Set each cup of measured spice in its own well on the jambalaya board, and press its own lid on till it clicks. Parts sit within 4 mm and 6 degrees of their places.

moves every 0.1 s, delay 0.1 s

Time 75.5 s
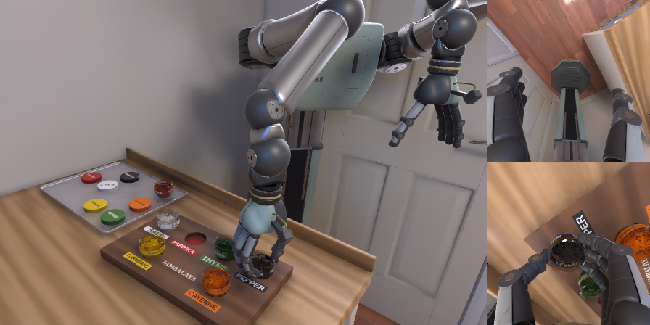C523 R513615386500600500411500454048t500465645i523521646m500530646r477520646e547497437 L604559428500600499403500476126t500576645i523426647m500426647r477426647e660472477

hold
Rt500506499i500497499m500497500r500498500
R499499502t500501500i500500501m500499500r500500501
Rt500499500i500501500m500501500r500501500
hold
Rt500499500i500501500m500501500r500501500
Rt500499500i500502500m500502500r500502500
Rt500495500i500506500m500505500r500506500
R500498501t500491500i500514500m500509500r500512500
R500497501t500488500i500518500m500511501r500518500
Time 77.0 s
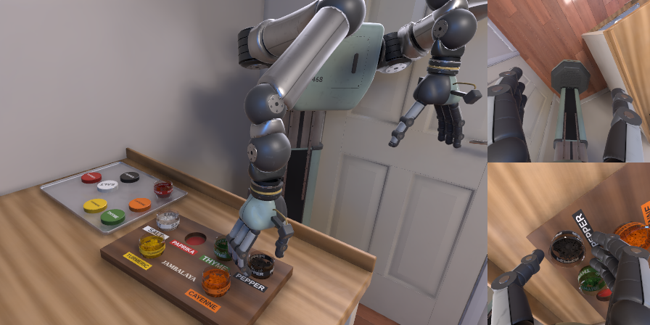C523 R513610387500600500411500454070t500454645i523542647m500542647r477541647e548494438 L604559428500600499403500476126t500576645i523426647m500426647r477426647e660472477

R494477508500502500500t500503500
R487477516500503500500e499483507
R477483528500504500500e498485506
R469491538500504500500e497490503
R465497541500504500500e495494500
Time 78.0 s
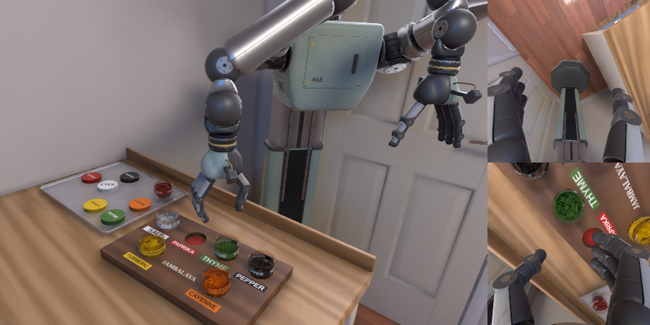C523 R485601420501600499406500466068t500456645i523542647m500542647r477541647e542484439 L604559428500600499403500476126t500576645i523426647m500426647r477426647e660472477

R464501543500505501500e475501489
R465500542500505500500e470502488
R465501542501504500500e466503488
R464502542501504500500e462505488
R464502543500504500500e458505489
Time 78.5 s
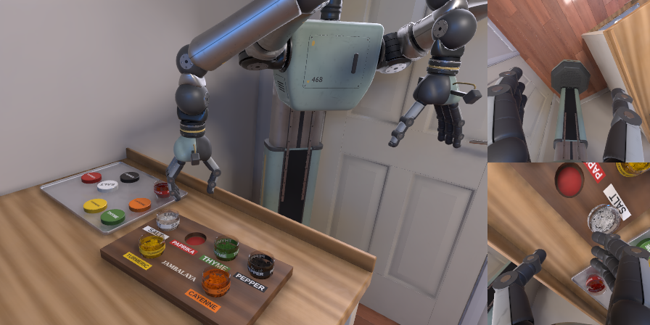C523 R468602440500600500404500473068t500456645i523542647m500542647r477541647e523485433 L604559428500600499403500476126t500576645i523426647m500426647r477426647e660472477

R465501543500504501500e455504493
R466500543501504501500e454505496
R467500541501504500500e453505498
R472501535500504500500
R477501529500504501500
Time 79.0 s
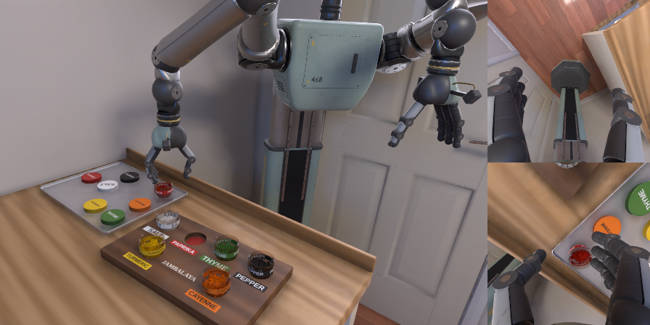C523 R450603462500600500402500480068t500456645i523542647m500542647r477541647e497487432 L604559428500600499403500476126t500576645i523426647m500426647r477426647e660472477

R484500521500505501500
R490499514500504500500
R495499508500502500500
hold
hold
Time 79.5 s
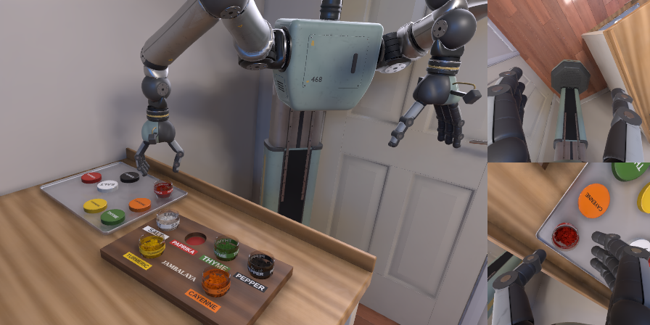C523 R443603470500600500401500486068t500456645i523542647m500542647r477541647e489488433 L604559428500600499403500476126t500576645i523426647m500426647r477426647e660472477

hold
hold
hold
R502499501
hold
hold
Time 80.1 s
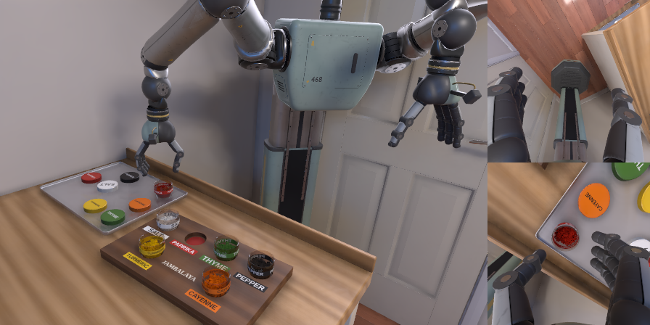C523 R443603470500600500401500486068t500456645i523542647m500542647r477541647e489488433 L604559428500600499403500476126t500576645i523426647m500426647r477426647e660472477

hold
R503509501
R505520500
R504526499
R502526500
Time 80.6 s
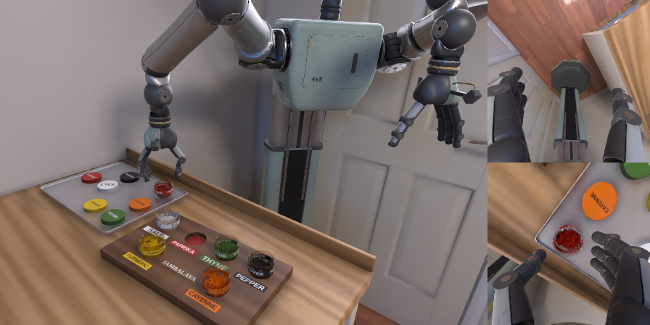C523 R445611470500600500401500486068t500456645i523542647m500542647r477541647e488494431 L604559428500600499403500476126t500576645i523426647m500426647r477426647e660472477

R501520501
R501512501
R501505502500501500500
hold
R501499501
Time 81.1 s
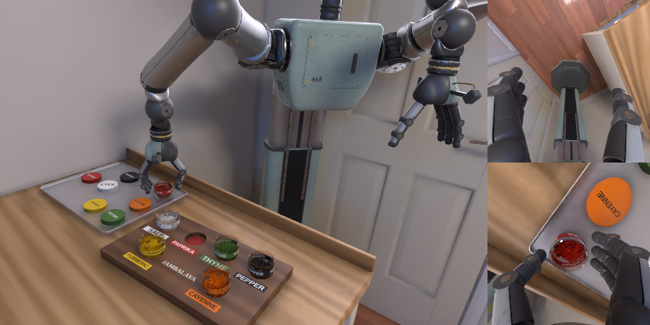C523 R445617470500600500401500487068t500456645i523542647m500542647r477541647e485499430 L604559428500600499403500476126t500576645i523426647m500426647r477426647e660472477

hold
Rt500502500i500498500m500498500r500498500
Rt500505500i500495500m500495500r500495500
hold
Rt500505500i500495500m500495500r500495500
Rt500505500i500495500m500495500r500495500
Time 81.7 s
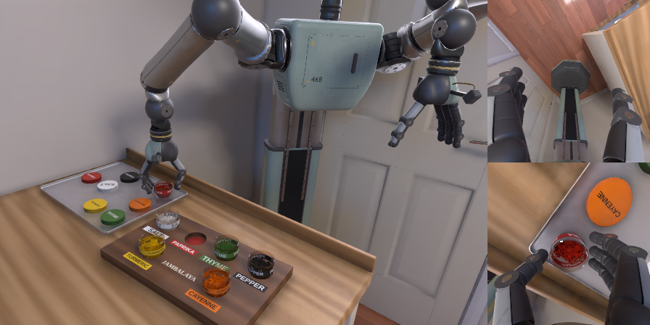C523 R445617470500600500401500487058t500461645i523537647m500537647r477536647e485499430 L604559428500600499403500476126t500576645i523426647m500426647r477426647e660472477

Rt500505500i500495500m500495500r500495500
Rt500505500i500495500m500495500r500495500
Rt500505500i500495500m500495500r500494500
Rt500505500i500495500m500495500r500494500
Rt500500499i500494500m500500499r500494500
Rt500499500i500494500r500494500
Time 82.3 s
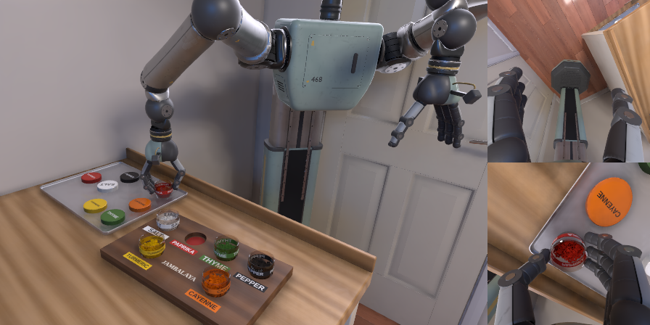C523 R445617470500600500401500487049t500465645i523530647m500533647r477529647e485498430 L604559428500600499403500476126t500576645i523426647m500426647r477426647e660472477

Ri500494500r500494500
Ri500494500r500494500
Ri500494500m500500501r500494500
Ri500499500r500494500
Rt500503499i500499499r500499499
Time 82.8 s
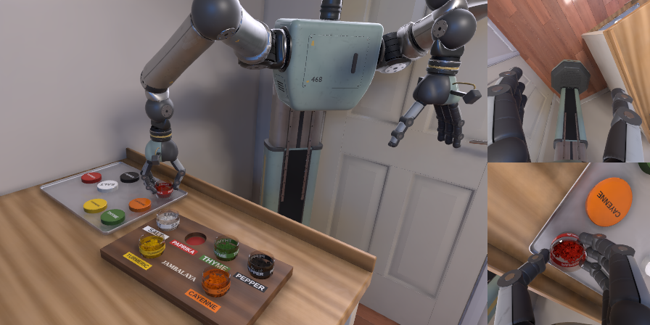C523 R445617470500600500401500487052t500463645i523523647m500534646r477521647e485498430 L604559428500600499403500476126t500576645i523426647m500426647r477426647e660472477

Rt500508499i500497499m500497500r500498499
Rt500512498i500494498m500495499r500497498
R500497501t500512498m500494499r500494498
R500489501t500512498i500492498r500493498e504490502
R501480501m500495499e508483503
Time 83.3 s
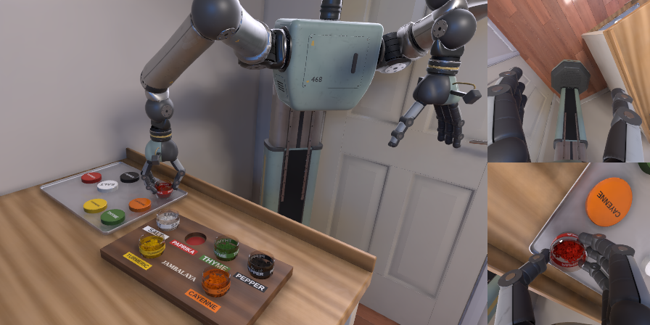C523 R444617470500600500401500487048t500466645i523523647m500532647r477521647e486497431 L604559428500600499403500476126t500576645i523426647m500426647r477426647e660472477

R502468501e514478504
R504461497e523473504
R513466483e537474503
R522477468e549481501
R528489458e553490500
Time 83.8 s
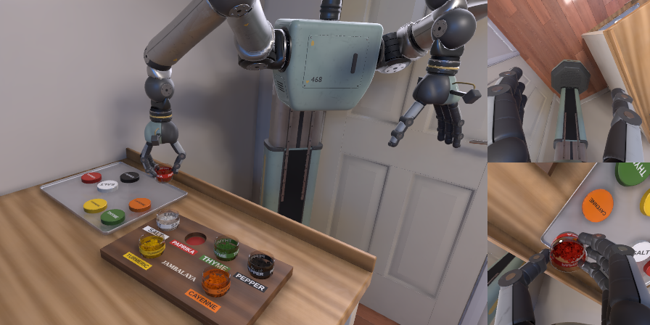C523 R448601464500600500401500487048t500466645i523523647m500532646r477520647e501484432 L604559428500600499403500476126t500576645i523426647m500426647r477426647e660472477

R530497455e550497501
R530501456e544500503
R529501456e540500505
R530501455e536500506
R529501458
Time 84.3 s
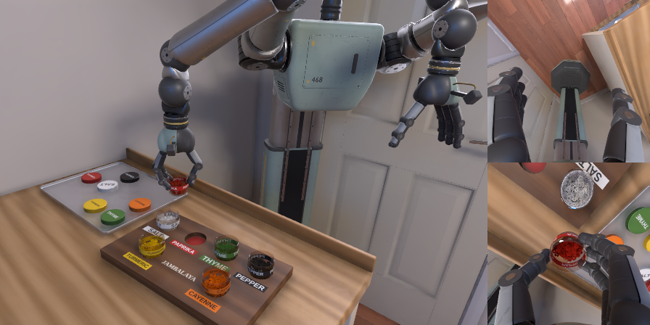C523 R465600437500600501401500487048t500466645i523523647m500532646r477520647e525483434 L604559428500600499403500476126t500576645i523426647m500426647r477426647e660472477

R525500464
R520500471
R514500479
R509499485
R505499493
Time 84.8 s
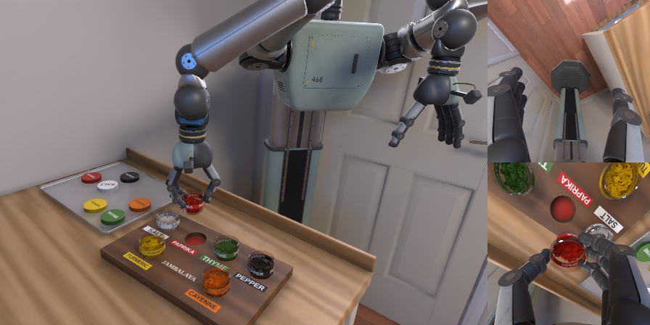C523 R474601422500600501401500487048t500466645i523523647m500532646r477520647e534484436 L604559428500600499403500476126t500576645i523426647m500426647r477426647e660472477

hold
hold
R500499502499500500500
hold
hold
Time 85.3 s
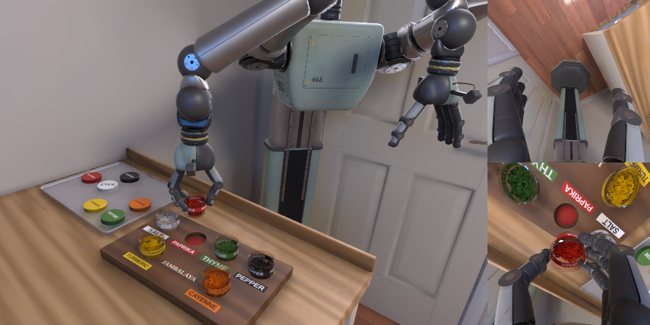C523 R475601421500600500401500487048t500466645i523523647m500532646r477520647e534485436 L604559428500600499403500476126t500576645i523426647m500426647r477426647e660472477

hold
hold
R502500494
R503503486
R503509480e495508495
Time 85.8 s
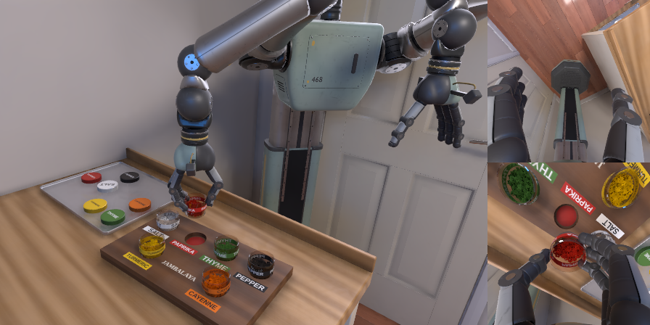C523 R476602418500600500401500487048t500466645i523523647m500532646r477520647e534485435 L604559428500600499403500476126t500576645i523426647m500426647r477426647e660472477

R503514480e494510494
R503517487e494513493
R502517496
R501512501
R500508502
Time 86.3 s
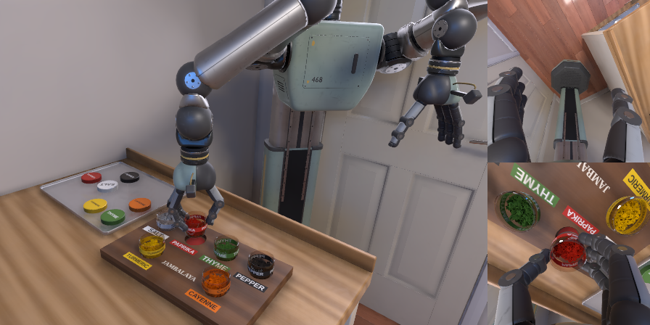C523 R477610412500600500401500487048t500466645i523523647m500532646r477520647e532491432 L604559428500600499403500476126t500576645i523426647m500426647r477426647e660472477

R500507501
R501508501
R501508501
R500506501
R500503502
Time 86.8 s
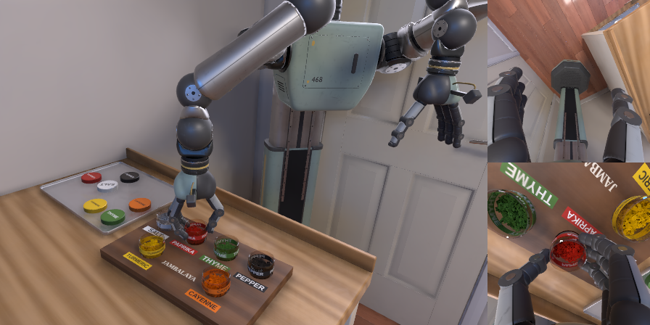C523 R477614412500600500401500487048t500466645i523523647m500532646r477520647e531494431 L604559428500600499403500476126t500576645i523426647m500426647r477426647e660472477

hold
hold
Rt500506499i500496499m500498500r500497500
R500498502t500499500i500499500m500499500r500499500
Ri500501500m500501500r500501500
hold
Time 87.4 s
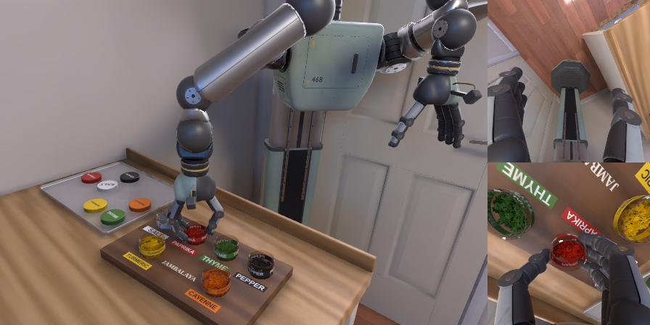C523 R477615412500600500401500487051t500464645i523524647m500533647r477521647e531494431 L604559428500600499403500476126t500576645i523426647m500426647r477426647e660472477

Rt500499500i500501500m500502500r500501500
R501499501i500501500r500502500
Rt500495500i500506500m500505500r500506500
Rt500492500i500514500m500508500r500513500
R500497501t500490500i500519499m500511500r500518500
R500496501i500514500r500516500
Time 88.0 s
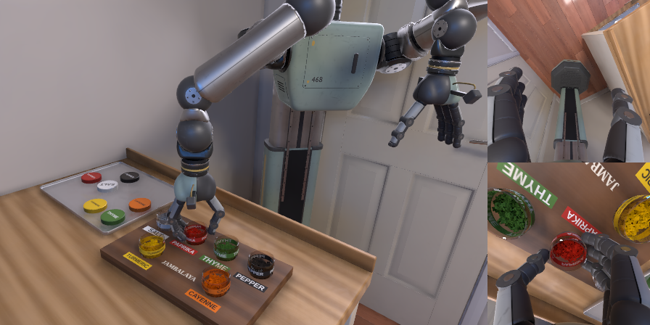C523 R477615412500600500401500487061t500459645i523532647m500538647r477529647e531494431 L604559428500600499403500476126t500576645i523426647m500426647r477426647e660472477

R500492501t500496500m500504500
R500487501t500499500i500502500
R501482501t500501500m500499500
R500479502
R494478507e497485505
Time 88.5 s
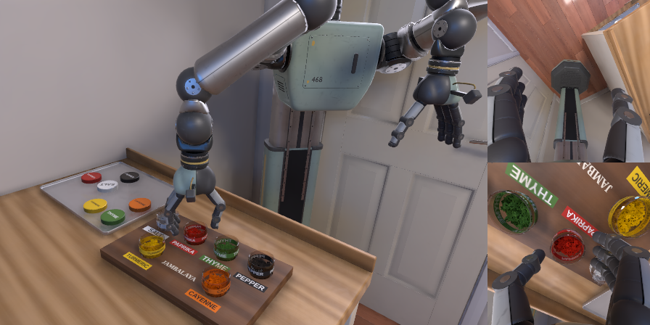C523 R477609412500600500401500487071t500454645i523542647m500544647r477542647e532490433 L604559428500600499403500476126t500576645i523426647m500426647r477426647e660472477

R486478513m500499500e492484504
R474483523e484490500
R465490530e476497496
R461497533e471501493
R460500534e466502493
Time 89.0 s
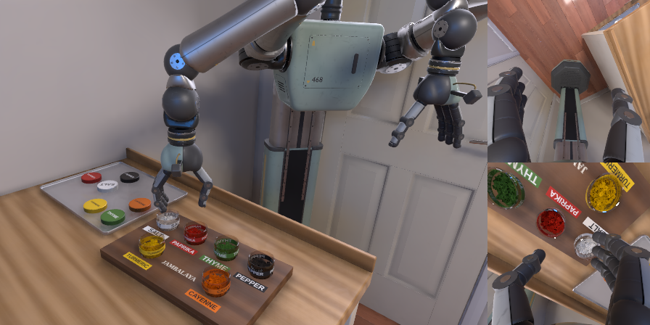C523 R464600422500600499401500487070t500455645i523542647m500543647r477542647e522485433 L604559428500600499403500476126t500576645i523426647m500426647r477426647e660472477

R460501535
R461501535
R462500534
R461500535501500501500
R461501535
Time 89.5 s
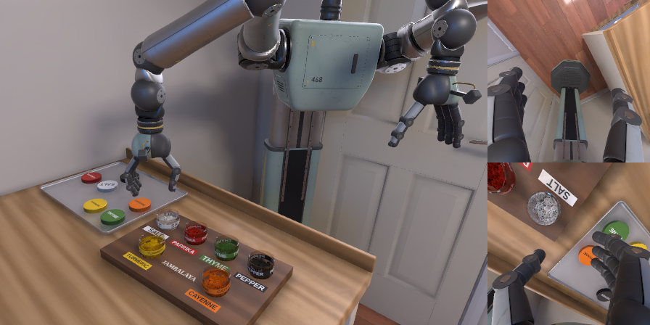C523 R443601441500600499401500487070t500455645i523542647m500543647r477542647e501488431 L604559428500600499403500476126t500576645i523426647m500426647r477426647e660472477

R461501534e458506504
R461501534e456505508
R462500534e458507509
R461501535e458509511
R461503534e457511514
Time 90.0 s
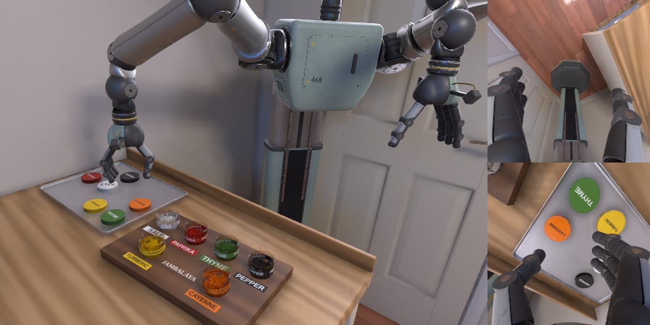C523 R421602459500600500401500487070t500455645i523542647m500543647r477542647e477492435 L604559428500600499403500476126t500576645i523426647m500426647r477426647e660472477

R463508533e459511516
R466512531e462515516
R471514526e467514516
R477514521e474513514
R484512515
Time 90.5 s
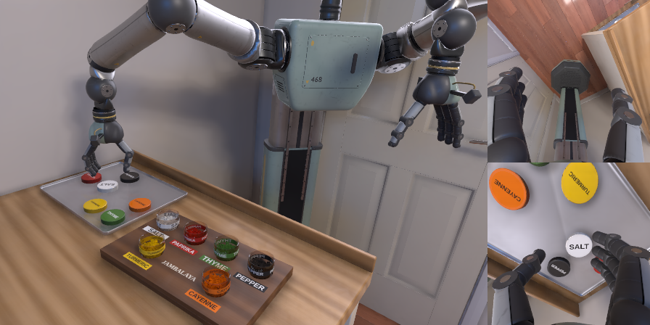C523 R403608474500600500401500487070t500455645i523542647m500543647r477542647e457499445 L604559428500600499403500476126t500576645i523426647m500426647r477426647e660472477

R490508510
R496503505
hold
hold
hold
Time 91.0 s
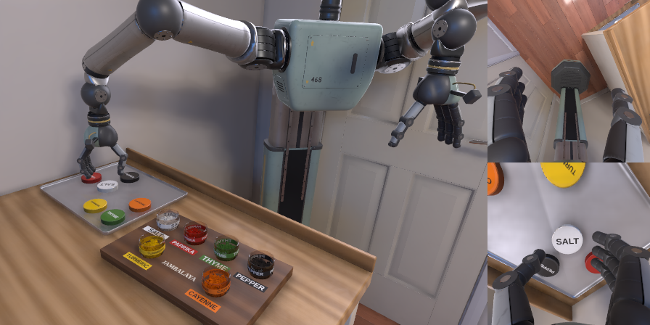C523 R399611478500600500401500487070t500455645i523542647m500543647r477542647e454501447 L604559428500600499403500476126t500576645i523426647m500426647r477426647e660472477

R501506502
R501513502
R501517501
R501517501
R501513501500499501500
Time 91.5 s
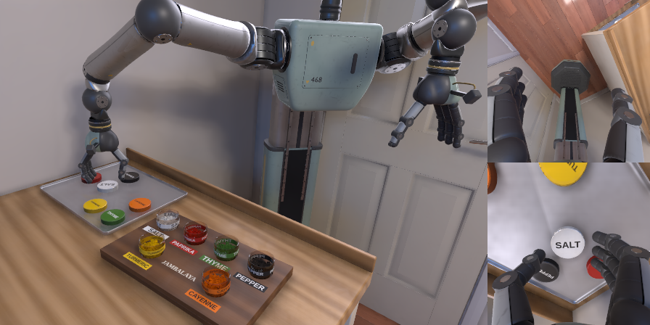C523 R399618478500600500401500487070t500455645i523542647m500543647r477542647e452504447 L604559428500600499403500476126t500576645i523426647m500426647r477426647e660472477

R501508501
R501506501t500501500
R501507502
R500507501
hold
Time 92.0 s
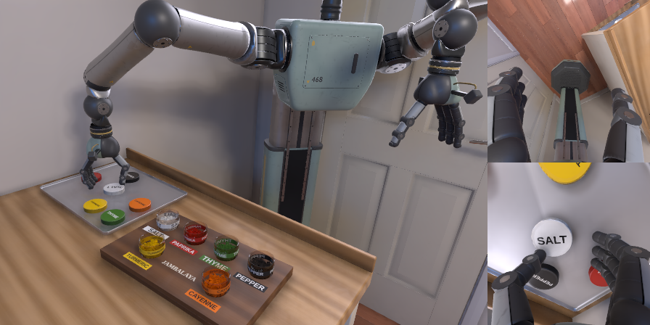C523 R399620478500600500401500486068t500457644i523542647m500543647r477542647e451506448 L605559428500600499403500476126t500576645i523426647m500426647r477426647e660472477

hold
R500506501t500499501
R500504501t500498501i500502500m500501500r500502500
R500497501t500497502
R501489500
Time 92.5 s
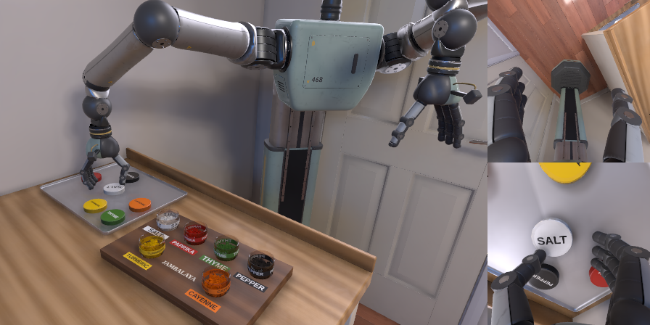C523 R399620478501600500401501486070t500455645i523543647m500543647r477543647e451505448 L604559428500600499403500476126t500576645i523426647m500426647r477426647e660472477

R508482496t500497501m500501500
R515478493t500499500
R517484492t500500499
R514493493t500501499
R507498496
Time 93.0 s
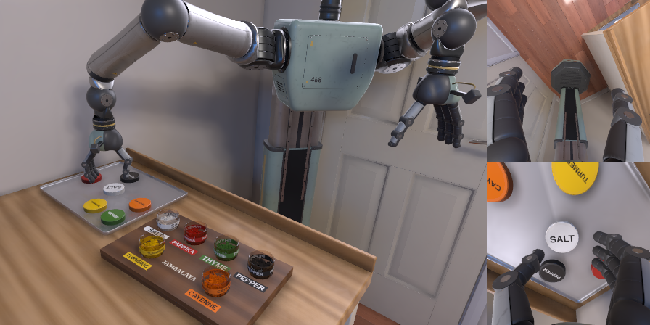C523 R405613474499600500401499486073t500453645i523544647m500544647r477544647e459501443 L605559428500600499403500476126t500576645i523426647m500426647r477426647e660472477

hold
hold
hold
R501504502
R502510501
